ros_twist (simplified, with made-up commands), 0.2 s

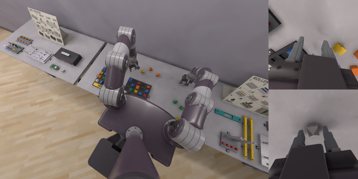R 587 -236 33, 1 0 -100, 12 -99 0, 48. L 468 294 72, 0 0 -100, 80 -60 1, 48. Base. Camera -6 26 887, 32 17 -93, 47 -88 0

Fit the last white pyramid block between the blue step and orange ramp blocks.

right_twist: {linear: {x: 0.000, y: 0.000, z: -0.032}, angular: {x: 0.00, y: 0.02, z: -0.04}}
right_gripper: {position: 0.018}
left_twist: {linear: {x: 0.000, y: 0.000, z: 0.000}, angular: {x: 0.00, y: 0.00, z: 0.00}}
left_gripper: {position: 0.048}
cmd_vel: {linear: {x: 0.000, y: 0.000}, angular: {z: 0.00}}
